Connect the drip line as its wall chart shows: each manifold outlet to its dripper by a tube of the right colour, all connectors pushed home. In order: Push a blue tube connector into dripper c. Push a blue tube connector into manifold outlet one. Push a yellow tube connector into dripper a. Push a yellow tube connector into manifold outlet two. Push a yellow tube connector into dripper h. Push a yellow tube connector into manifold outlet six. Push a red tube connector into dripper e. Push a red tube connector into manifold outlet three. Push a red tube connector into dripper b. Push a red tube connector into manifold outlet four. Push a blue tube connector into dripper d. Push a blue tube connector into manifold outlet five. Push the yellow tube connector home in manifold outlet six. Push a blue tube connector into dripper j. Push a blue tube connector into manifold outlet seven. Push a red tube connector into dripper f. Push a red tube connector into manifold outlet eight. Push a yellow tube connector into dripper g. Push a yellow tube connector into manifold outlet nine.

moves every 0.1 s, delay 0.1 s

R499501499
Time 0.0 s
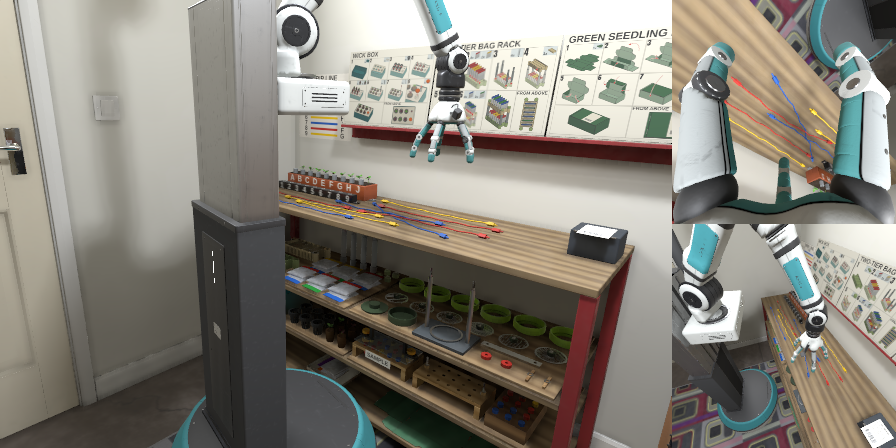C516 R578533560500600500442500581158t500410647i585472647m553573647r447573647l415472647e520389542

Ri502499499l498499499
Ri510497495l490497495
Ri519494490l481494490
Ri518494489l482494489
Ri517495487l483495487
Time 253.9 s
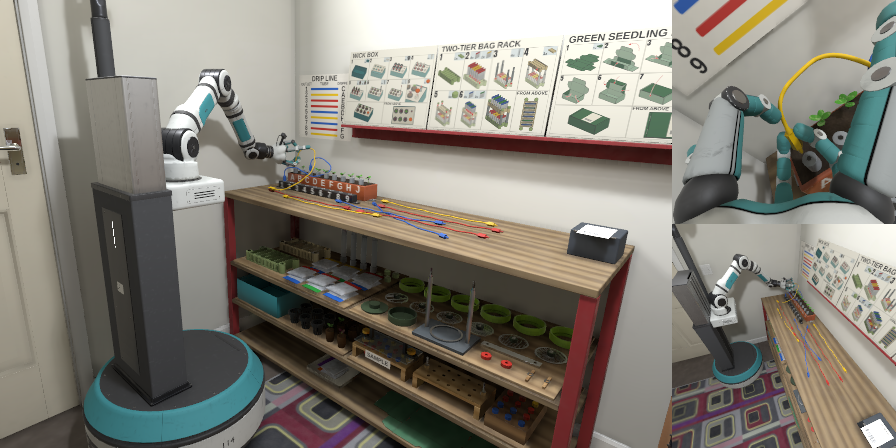C516 R456560775584513553494599485022t500481633i613464629m511515633r488516633l387463629e388482666

Rr518498491
hold
hold
R501508498
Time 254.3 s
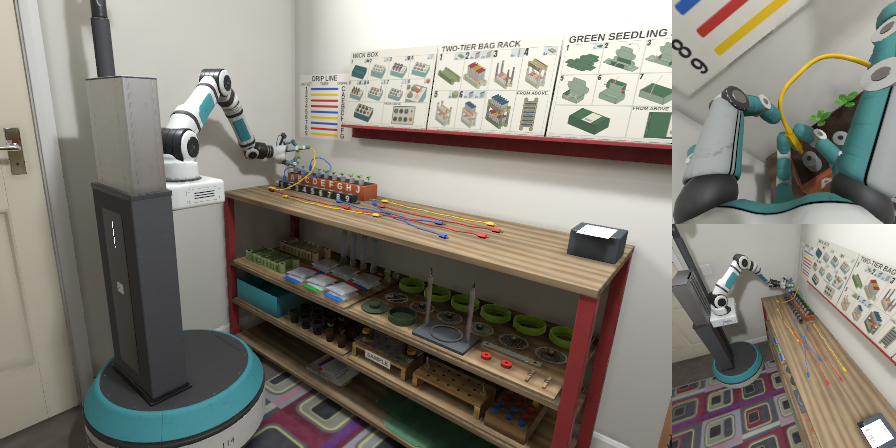C516 R456559775584513553494599485022t500481633i613464629m511515633r489515633l387463629e388482666

R501516497
R501514498
R501507498
R500504498
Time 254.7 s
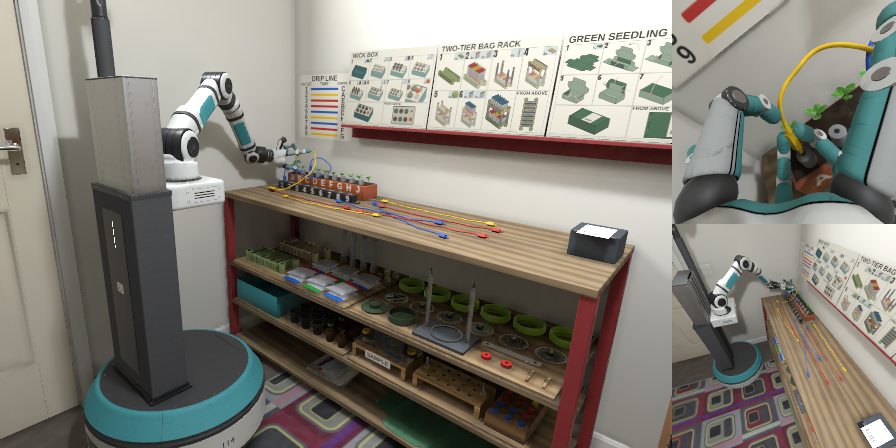C516 R456564775584513553494599485022t500481633i613464629m511515633r489515633l387463629e389485667

R500505498
hold
Rm480497490r518498491
hold
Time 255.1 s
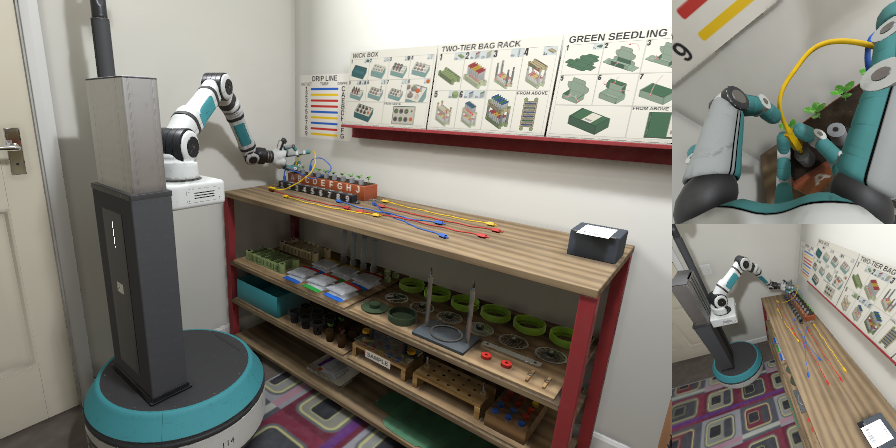C516 R456565775584513553494599485022t500481633i613464629m511515633r489515633l387463629e389485668

hold
R498502497500500502500
R496502496499500503500
R496503496498500503500
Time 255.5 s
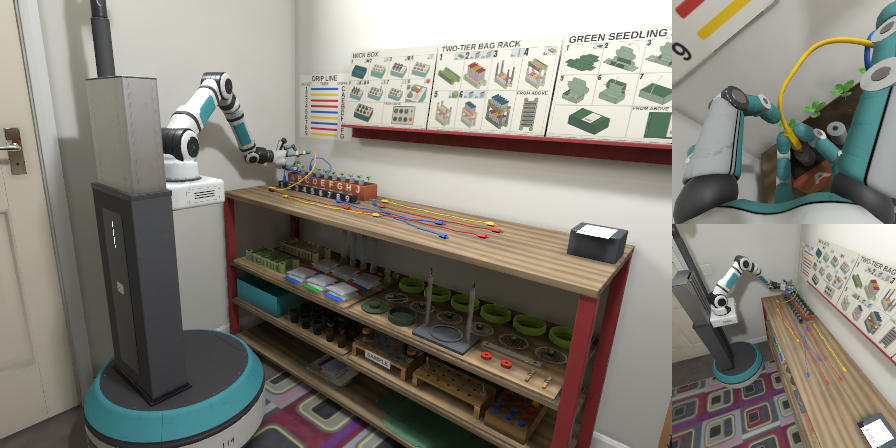C516 R456565775583515553492599485022t500481633i613464629m511515633r488515633l387463629e389485668

R496503496498500504500m480498489
R495504496497500504500r519498491
R495505496497500504500t500501500m481499489
R496507498
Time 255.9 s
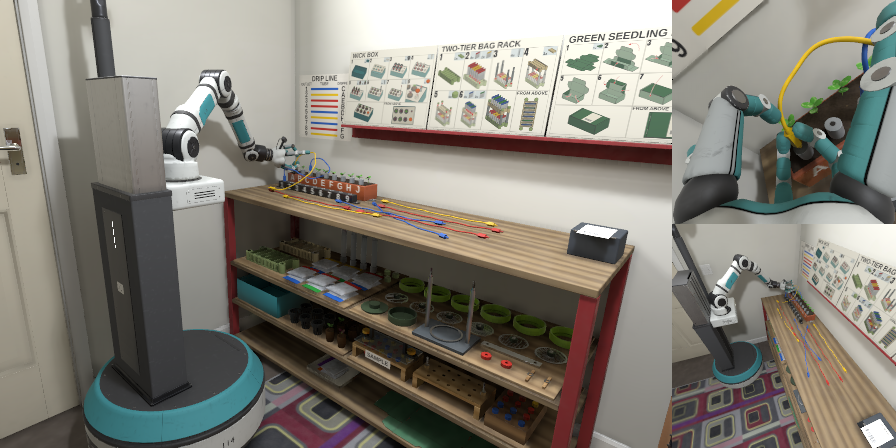C516 R455566774583520553488598482021t500481632i613464629m511514633r488515633l387463629e388483666

R497508499
R499507499
R500508498
R501508496m480501490
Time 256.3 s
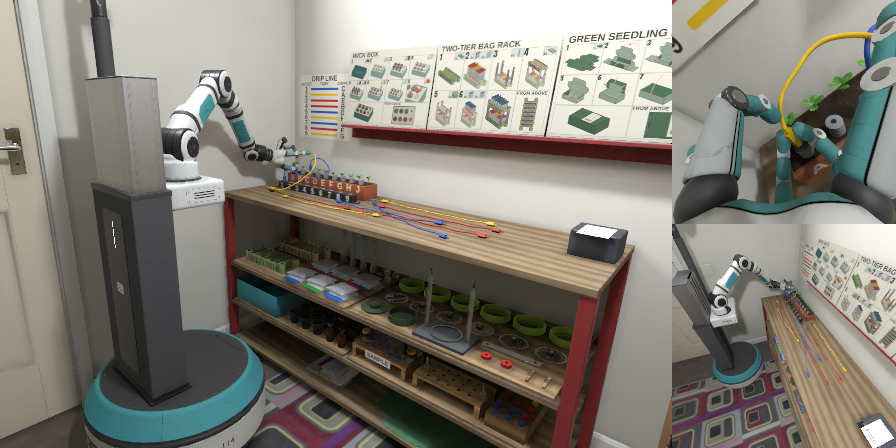C516 R455567775582521553487597481020t500481632i613464629m512513632r489514633l387463629e388483666

R500508495r518500490
R499507496m480502491r519501491
R498507497m480503491
hold
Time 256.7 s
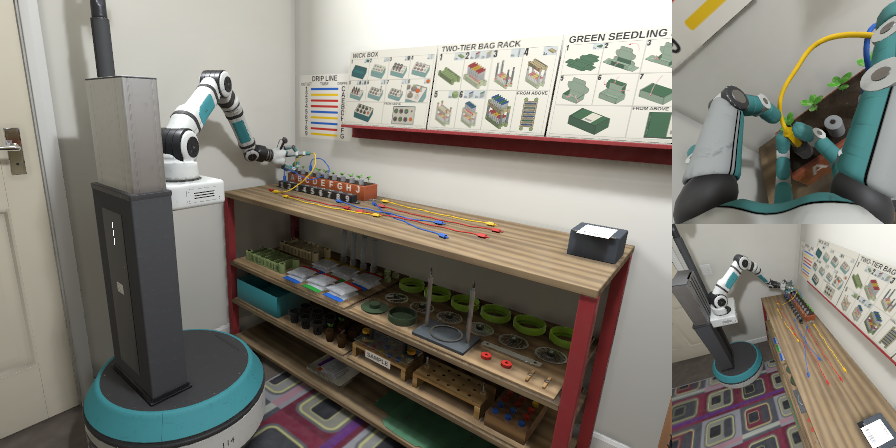C516 R455567775582521553487597481020t500481633i613464629m512513631r489513632l387463629e388483666

Rm479504491r519502491
Rm479504492r519503492
Rm479505492
Rt500499500m480506492r518505492
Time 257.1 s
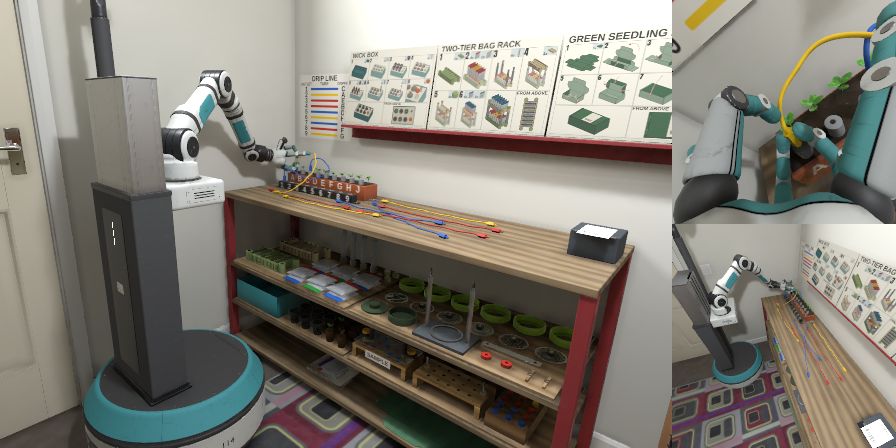C516 R455567775582521553487597481020t500481633i613464629m511513632r489514632l387463629e388483666

R499506497t500496500m482510493r516508493
R499504497t500491500m485514493r513512493
R498502497t500486501m488518494r510516494
R498501496t500486501m489518495r508516495
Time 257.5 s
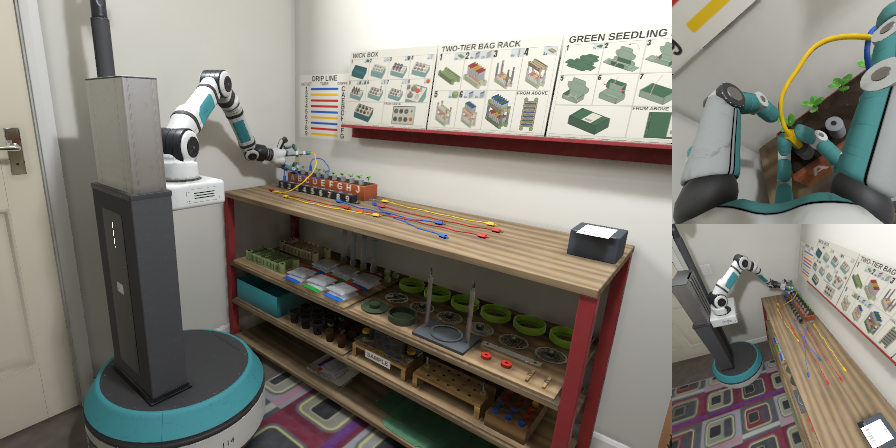C516 R455566775582522552486597481035t500472633i613464629m511522630r488521629l387463629e388483666

R499500497t500495500m490515496r508514497
R499502497t500501500m492510497r509511498
R498503497m493507498r507508499
Rm494504499r506507500
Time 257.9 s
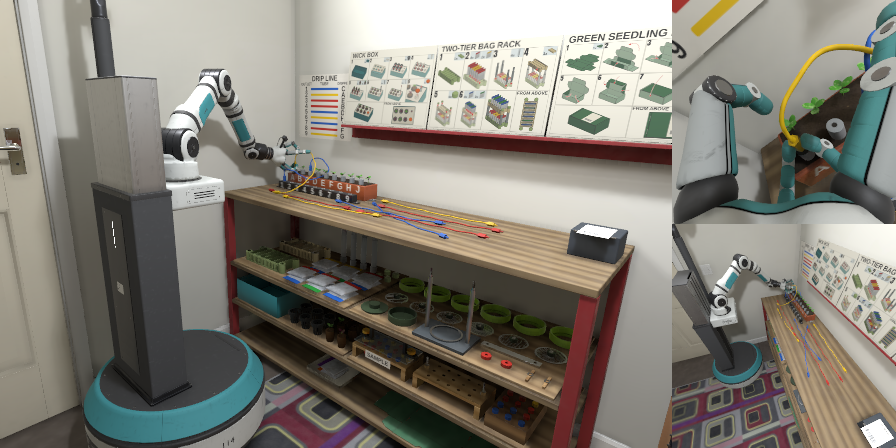C516 R455565775582522552486597481050t500468633i613464629m511532629r487529629l387463629e388482666

R499503496m494503500r505506501
Rm495502501r505505502
R499502497m496500501r504504502
Rm497499501r504503502
